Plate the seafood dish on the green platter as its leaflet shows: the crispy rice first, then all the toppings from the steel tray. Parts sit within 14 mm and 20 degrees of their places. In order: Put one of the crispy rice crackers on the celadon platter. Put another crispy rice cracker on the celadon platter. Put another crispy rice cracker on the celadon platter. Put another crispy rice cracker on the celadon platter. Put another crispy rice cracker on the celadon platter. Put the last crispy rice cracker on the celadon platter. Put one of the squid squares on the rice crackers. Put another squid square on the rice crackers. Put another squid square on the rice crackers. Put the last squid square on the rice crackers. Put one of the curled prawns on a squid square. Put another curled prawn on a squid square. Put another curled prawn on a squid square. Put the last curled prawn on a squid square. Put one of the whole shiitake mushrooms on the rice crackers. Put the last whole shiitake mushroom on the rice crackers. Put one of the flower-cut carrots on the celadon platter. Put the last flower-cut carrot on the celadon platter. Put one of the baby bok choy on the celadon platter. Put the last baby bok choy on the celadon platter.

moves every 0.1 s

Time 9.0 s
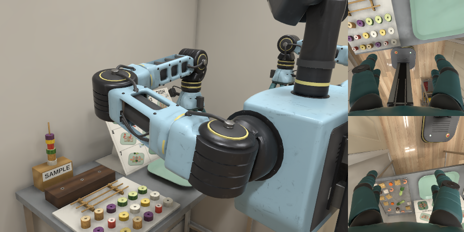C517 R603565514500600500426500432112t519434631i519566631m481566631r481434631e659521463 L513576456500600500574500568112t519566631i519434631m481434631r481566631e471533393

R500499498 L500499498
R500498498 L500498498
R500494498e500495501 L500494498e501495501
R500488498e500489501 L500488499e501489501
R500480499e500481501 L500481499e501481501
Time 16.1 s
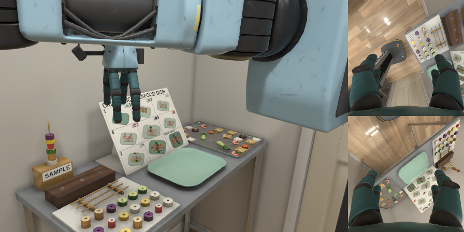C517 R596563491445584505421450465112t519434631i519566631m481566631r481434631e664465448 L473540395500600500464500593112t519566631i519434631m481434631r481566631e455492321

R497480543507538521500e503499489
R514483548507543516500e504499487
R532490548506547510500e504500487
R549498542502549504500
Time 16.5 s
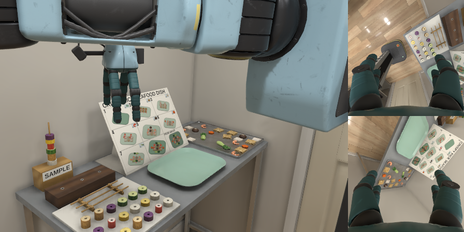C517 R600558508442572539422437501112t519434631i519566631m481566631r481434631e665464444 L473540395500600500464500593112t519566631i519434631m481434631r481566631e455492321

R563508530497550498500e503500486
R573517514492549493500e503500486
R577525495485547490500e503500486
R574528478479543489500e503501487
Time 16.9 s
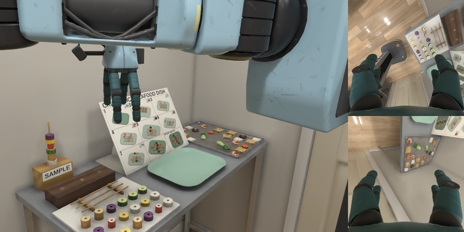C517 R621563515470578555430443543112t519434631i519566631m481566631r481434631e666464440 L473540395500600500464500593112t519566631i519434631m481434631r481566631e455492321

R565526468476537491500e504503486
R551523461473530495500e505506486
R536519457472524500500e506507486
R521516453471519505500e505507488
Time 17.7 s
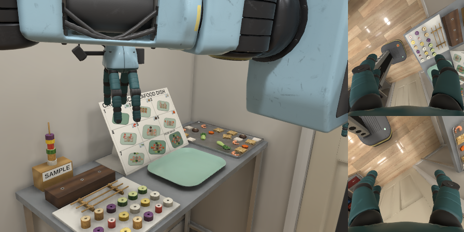C517 R642575487487599508467488594112t519434631i519566631m481566631r481434631e669468431 L473540395500600500464500593112t519566631i519434631m481434631r481566631e455492321

R478494472483504519500e503507494
R478492478487503518500e503508493
R481492484490503516500e502506495
R485493488493502513500e502505496
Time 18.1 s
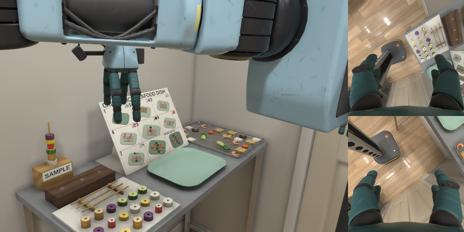C517 R635573479467594493473498596112t519434631i519566631m481566631r481434631e670470428 L473540395500600500464500593112t519566631i519434631m481434631r481566631e455492321

R489494492495501510500e501503498
hold
hold
hold
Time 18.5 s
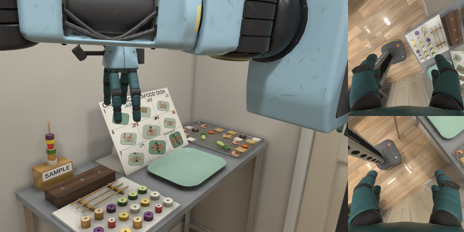C517 R632571477459591489474500597112t519434631i519566631m481566631r481434631e671471428 L473540395500600500464500593112t519566631i519434631m481434631r481566631e455492321

hold
hold
hold
R500500500
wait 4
R501499500501495499500
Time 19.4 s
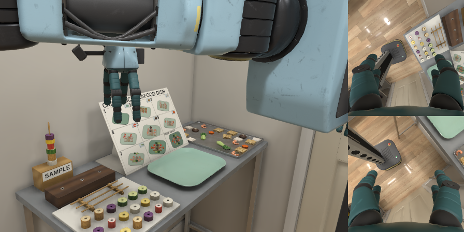C517 R632571477459591489474500597112t519434631i519566631m481566631r481434631e671471428 L473540395500600500464500593112t519566631i519434631m481434631r481566631e455492321

R505498502502485496500e497493513
R509496507504469492500e493487527
R511495512504452489500e488482542
R508496517503436488500e483483554
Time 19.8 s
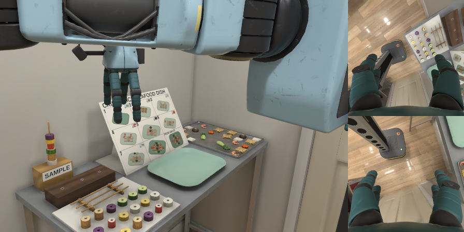C517 R635570479474594480439500579112t519434631i519566631m481566631r481434631e669467435 L473540395500600500464500593112t519566631i519434631m481434631r481566631e455492321

R502498520500425490500e479488562
R494503519496421494500e476497564
R487508517492423499500e475506562
R484512512490431502500e477513553
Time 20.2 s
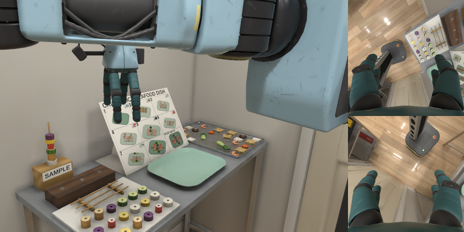C517 R634571486506594466400507500112t519434631i519566631m481566631r481434631e661465456 L473540395500600500464500593112t519566631i519434631m481434631r481566631e455492321

R484513507489443504500e481516542
R487512503491458504500e487515529
R491508500494475503500e493512517
R496503499498488502500e497505507
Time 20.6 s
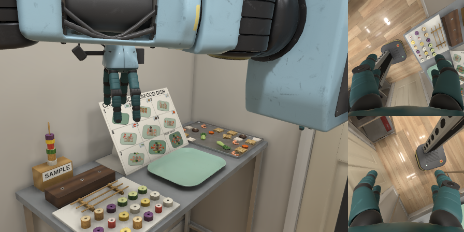C517 R630575487520591462411501455112t519434631i519566631m481566631r481434631e655470468 L473540395500600500464500593112t519566631i519434631m481434631r481566631e455492321

hold
hold
hold
hold
B502498502
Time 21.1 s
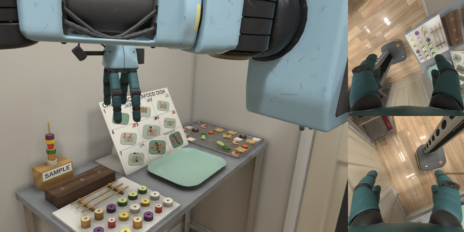C517 R630575487520591463412500452112t519434631i519566631m481566631r481434631e655470468 L473540395500600500464500593112t519566631i519434631m481434631r481566631e455492321

R500500499 B508492507
B515484513
B523477520
R501502505499500500500 B530470526
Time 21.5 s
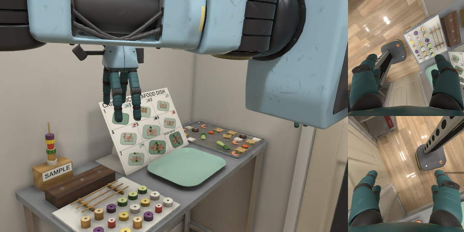C517 R627574493521591464413500450112t519434631i519566631m481566631r481434631e652471478 L472540397500600500461499592112t519566631i519434631m481434631r481566631e457492325

B537464531
B542459535
B546455539
B549452542
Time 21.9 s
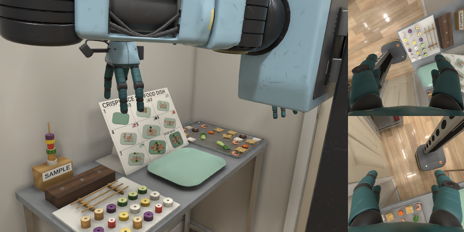C517 R614575524525591466419500441112t519434631i519566631m481566631r481434631e642471509 L471540412500600500452500588112t519566631i519434631m481434631r481566631e463492337

B551451543
B552450544
B551451543
B549452542
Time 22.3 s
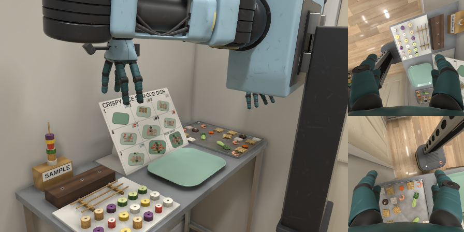C517 R595575558529591469427500432112t519434631i519566631m481566631r481434631e624471545 L467540429500600500441500581112t519566631i519434631m481434631r481566631e468492352

B546455539
B543458536
B537464532
B531469527
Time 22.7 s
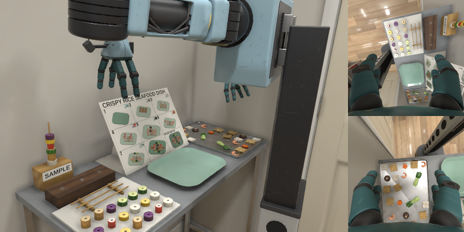C517 R576575584532590472434500425112t519434631i519566631m481566631r481434631e606470574 L462540442500600500433500574112t519566631i519434631m481434631r481566631e471492366

B524476521
B517483515
B509491508
hold
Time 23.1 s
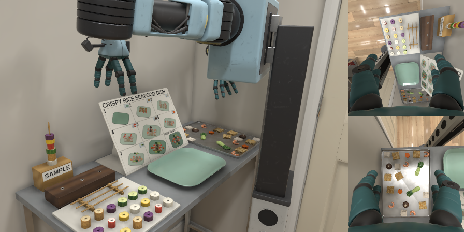C517 R566575595533590473438500422112t519434631i519566631m481566631r481434631e597470586 L459540448500600500430500571112t519566631i519434631m481434631r481566631e473492371

hold
R501499497
hold
hold
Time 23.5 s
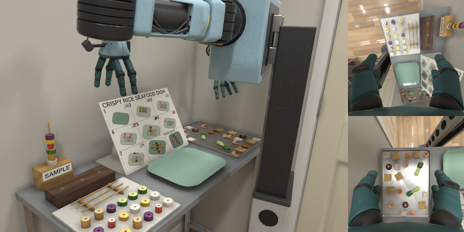C517 R567575593533591474438500422112t519434631i519566631m481566631r481434631e597471586 L459540446500600500430500571112t519566631i519434631m481434631r481566631e472492372

hold
hold
hold
hold
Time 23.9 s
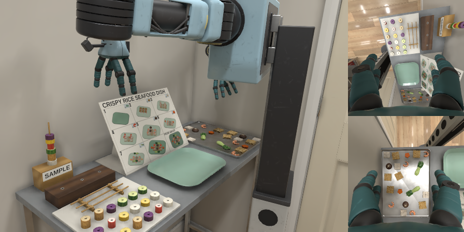C517 R566575594533590474438500422112t519434631i519566631m481566631r481434631e597471586 L459540447500600500430500571112t519566631i519434631m481434631r481566631e472492372

hold
hold
hold
R503508500500499500500t500506500i500494500m500494500r500506500
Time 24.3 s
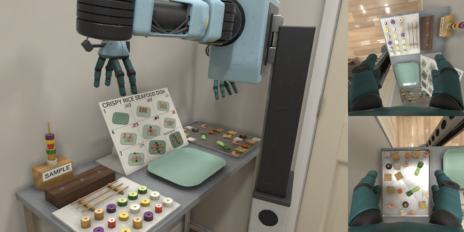C517 R567575594533591474438500422112t519434631i519566631m481566631r481434631e597471586 L459540447500600500430500571112t519566631i519434631m481434631r481566631e472492372

R505517501500498500500t500512500i500488500m500488500r500512500
R507525502500496500500t500512500i500488500m500488500r500512500
R508529502500494500500t500511500i500489500m500489500r500511500
R509530503501492500500t500511500i500489500m500489500r500511500
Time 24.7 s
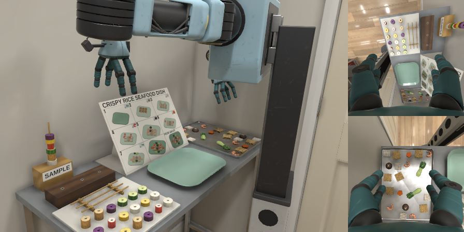C517 R568582595534590474441500419089t519448631i519553631m481553631r481447631e596476588 L459540447500600500430500571112t519566631i519434631m481434631r481566631e472492372

R508530503501491500500t500511500i500489500m500489500r500511500
R508530503501491500500t500511500i500489500m500489500r500511500
R508530503500490500500t500511500i500489500m500489500r500511500
R508530503500490501500t500504500i500490500m500490500r500510500
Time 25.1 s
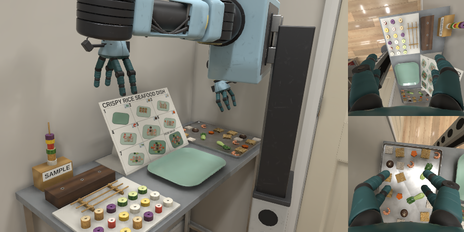C517 R571592596537590478449500414066t519460631i519542632m481542632r481458632e595483591 L459540447500600500430500571112t519566631i519434631m481434631r481566631e472492372

R508530504501490501500t500504500i500496500m500496500r500504500
R508530503501490501500
R508530503501490500500t500507499i500493499m500493499r500507499
R508530503501490500500t500501499i500499499m500499499r500501499
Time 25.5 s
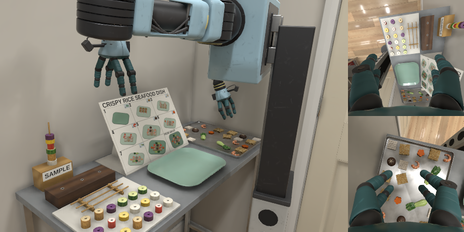C517 R574604598539590483460499408052t519467631i519535631m481535631r481465631e594492592 L459540447500600500430500571112t519566631i519434631m481434631r481566631e472492372

R508530503501490500500t500499500i500499500m500499500r500501500
R508530503501490500500
R507530503501490500500
R507531503501491500500
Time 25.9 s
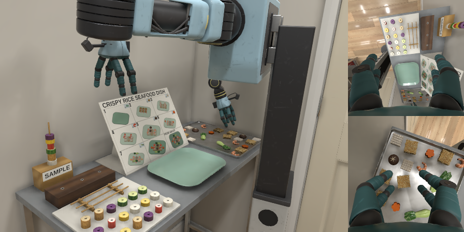C517 R576614600541590487471500404052t519466631i519534631m481534631r481466631e594501592 L459540447500600500430500571112t519566631i519434631m481434631r481566631e472492372

R506530503501492501500
R506528502501494501500
R505524501501495500500
R503516500
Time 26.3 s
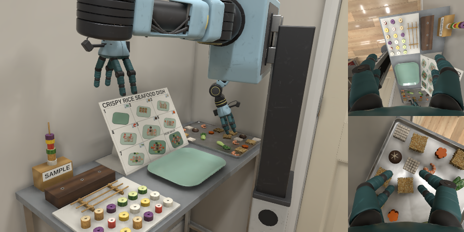C517 R578624601541591491479500402052t519466631i519534631m481534631r481466631e593509591 L459540447500600500430500571112t519566631i519434631m481434631r481566631e472492372

hold
hold
hold
R501505499500500501500
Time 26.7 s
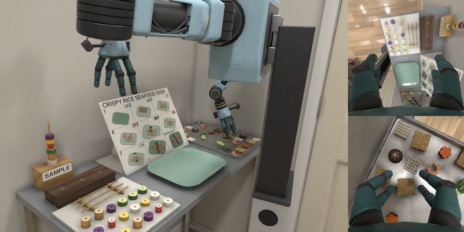C517 R578626601542590492480500402052t519466631i519534631m481534631r481466631e592511590 L459540447500600500430500571112t519566631i519434631m481434631r481566631e472492372

R501511500
R500515500
R500514500t500505500i500495500m500495500r500505500
R500510500
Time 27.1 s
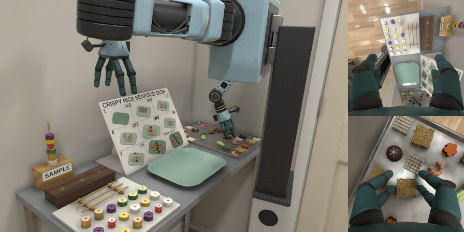C517 R578631601541591491480500402048t519468631i519532631m481532631r481468631e592515589 L459540447500600500430500571112t519566631i519434631m481434631r481566631e472492372

R501507499t500505500i500495500m500495500r500505500
Rt500503499i500495499m500494499r500506499
Rt500505499i500491498m500489498r500511498
Rt500505499i500492498m500489498r500512498
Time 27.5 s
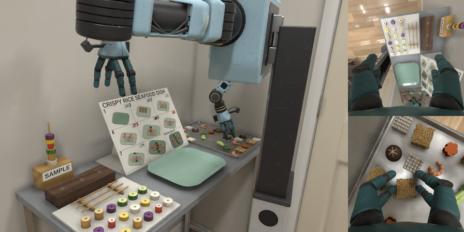C517 R578631601541591492480500402038t519473631i519526631m481530631r481469631e591516589 L459540446500600500430500571112t519566631i519434631m481434631r481566631e472492372

Ri500493499m500489499r500511499
R501505500500501500500t500498501i500505501m500498501r500502501
R501505500
R501504500t500497501m500497501
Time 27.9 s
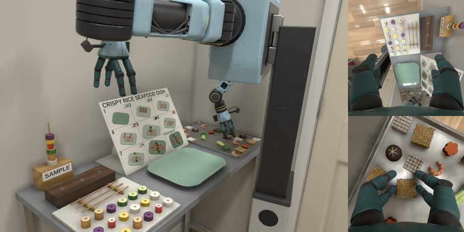C517 R578631601540591492480500402037t519473631i519526631m481530631r481471631e592516589 L459540446500600500430500571112t519566631i519434631m481434631r481566631e472492372

R501499500
R501493500m500497501r500502501
R501487500m500496501
R501482500m500496500r500504500
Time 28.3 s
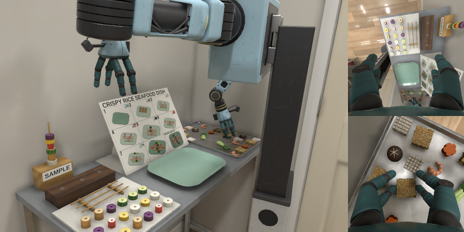C517 R578629601541591491480500402039t519472631i519528631m481530632r481470632e592514590 L459540447500600500430500571112t519566631i519434631m481434631r481566631e472492372

R501485498
Rm500496499
Rr500505499
hold
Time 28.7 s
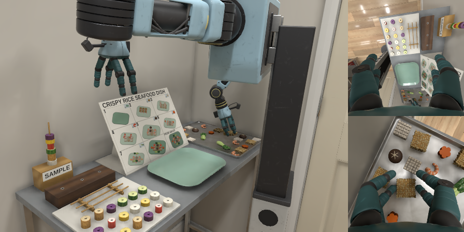C517 R578626601541591492480500402040t519472631i519528631m481529632r481470632e593510590 L459540447500600500430500571112t519566631i519434631m481434631r481566631e472492372

Rm500495499
R500499499m500495498r500505499
R495494492500501500500r500506499
R487490482500502500500m500495498r500506498
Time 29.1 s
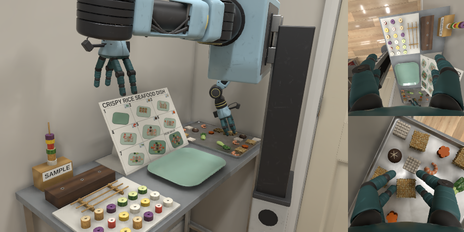C517 R577625600541591491479500402040t519472631i519528631m481529631r481471632e593510590 L459540447500600500430500571112t519566631i519434631m481434631r481566631e472492372

R474490464500504500500
R462493449500506500500m500494499r500506498
R454497437499509500500
R450499432499510500500r500506499
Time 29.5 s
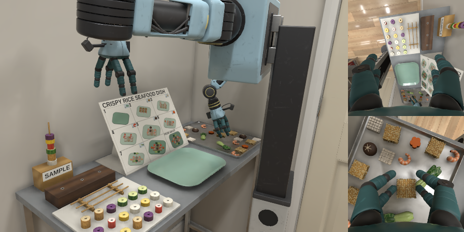C517 R567623586540591489473500404040t519472631i519528631m481529631r481471631e592512590 L459540447500600500430500571112t519566631i519434631m481434631r481566631e472492372

R449499431499511500500m500493499
R449499430500511500500r500507499
R448499431500511500500
R448500430500510500500m500492499
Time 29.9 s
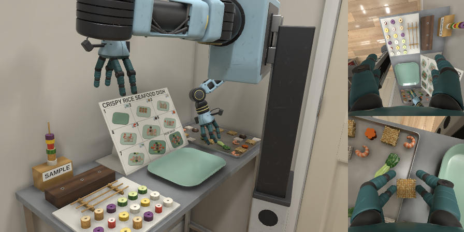C517 R548623559539591483460500409040t519472631i519528631m481529631r481471631e586525587 L459540447500600500430500571112t519566631i519434631m481434631r481566631e472492372

R448500431499510500500
R449500430499510500500
R449500431499511500500
R450500432500511501500m500492499r500508499
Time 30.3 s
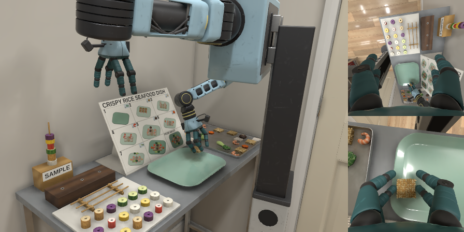C517 R533623538537590479450500413040t519472631i519528631m481529631r481471631e575541578 L459540447500600500430500571112t519566631i519434631m481434631r481566631e472492372

R454501438500510501500e460530468
R460504445500509501500e463524470
R470507459500507501500
R480509472500505501500m500491499r500509499
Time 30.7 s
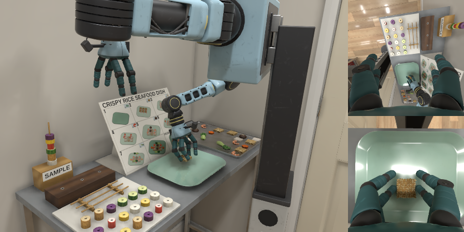C517 R518624518535590475441501419040t519472631i519528631m481529631r481471631e563550567 L459540447500600500430500571112t519566631i519434631m481434631r481566631e472492372

R490507486
R496504494m500491498
hold
hold
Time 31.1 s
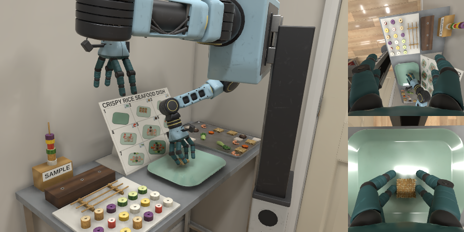C517 R516626514534591474439500421040t519472631i519528631m481529631r481471632e560552564 L459540447500600500430500571112t519566631i519434631m481434631r481566631e472492372

Rm500491498r500510498
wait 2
R502500501
Rr500510497
Rm500490498r500511497
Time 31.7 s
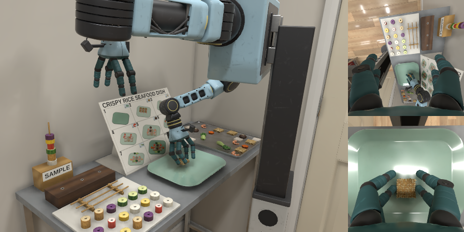C517 R516626514534591474439500421040t519472631i519528631m481529631r481471631e560552564 L459540447500600500430500571112t519566631i519434631m481434631r481566631e472492372

hold
hold
R502499501m500490497
R503500502500499500500
R503505502
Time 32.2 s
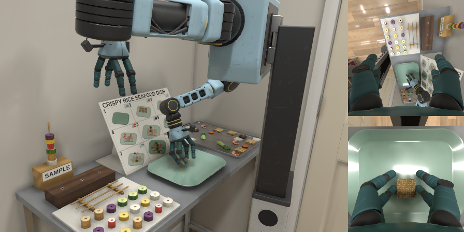C517 R516626514534591474439500420040t519472631i519528631m481529631r481471631e561552564 L459540447500600500430500571112t519566631i519434631m481434631r481566631e472492372

R503510501t500495500i500505500m500494498r500506498
R502511500m500495498
R501509500m500495499r500505499
Rm500495499r500504499
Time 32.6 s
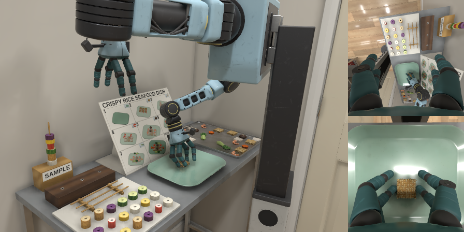C517 R516630514534591475440500420048t519468631i519532631m481530630r481471631e560552563 L459540447500600500430500571112t519566631i519434631m481434631r481566631e472492372

Rm500496499
Rm500496500r500503499
Rm500497500r500502500
hold
Rm500498500r500501500
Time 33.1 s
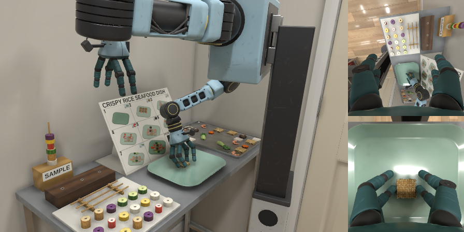C517 R516630515534591475440500420049t519468631i519533631m481530631r481470631e560552563 L459540447500600500430500571112t519566631i519434631m481434631r481566631e472492372

hold
Rm500499500r500501500
hold
Rm500500501r500499500
hold
R501499500m500501500
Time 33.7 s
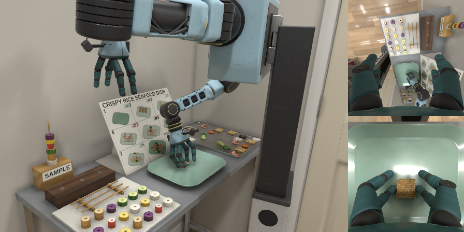C517 R516630515534591475440500420049t519468631i519533631m481530631r481469631e560552563 L459540447500600500430500571112t519566631i519434631m481434631r481566631e472492372

R501495500
R502488502m500502500r500499500
R506480512
R513476525499502500500t500498500i500501500m500503500r500497500
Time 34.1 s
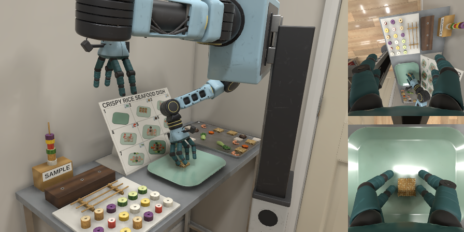C517 R517626516534591475440500420049t519468631i519533631m481531631r481468631e561551565 L459540447500600500430500571112t519566631i519434631m481434631r481566631e472492372

R523481546499507500500
R531489562499513499500t500499500
R535496573500522499500i500501500
R536499577500529499500
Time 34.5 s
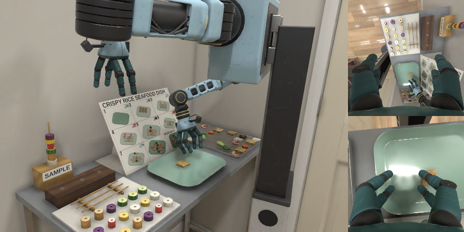C517 R525622534530590470430500429051t519466631i519533631m481534631r481466631e574543576 L459540447500600500430500571112t519566631i519434631m481434631r481566631e472492372

R536500577500534500500
R535500577500536500500
R535500577501537500500
R533499578501537500500
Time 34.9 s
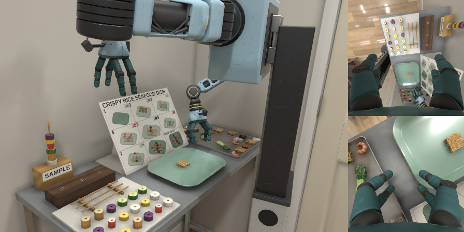C517 R536622560516590460407500463052t519466631i519534631m481534631r481466631e588527585 L459540447500600500430500571112t519566631i519434631m481434631r481566631e472492372

R526499580501537500500
R513500580501537500500
R486500572501537500500
R458501558501537500500
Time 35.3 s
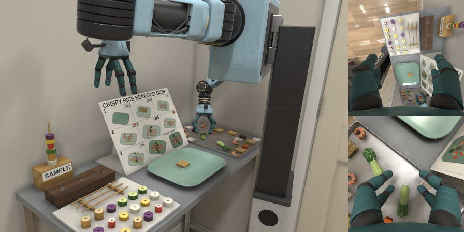C517 R539622587497590457400500506052t519466631i519534631m481534631r481466631e592520587 L459540447500600500430500571112t519566631i519434631m481434631r481566631e472492372

R440503540500536500500
R437506525500533500500
R450510513501526500500
R466513505501518500500
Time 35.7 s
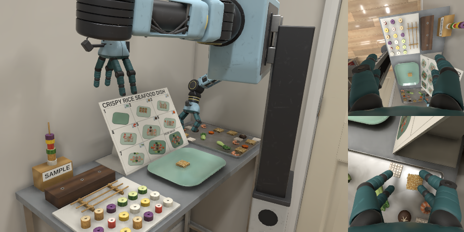C517 R519624599481590461410501544052t519466631i519534631m481534631r481466631e582530585 L459540447500600500430500571112t519566631i519434631m481434631r481566631e472492372

R482511501501510500500
hold
hold
hold
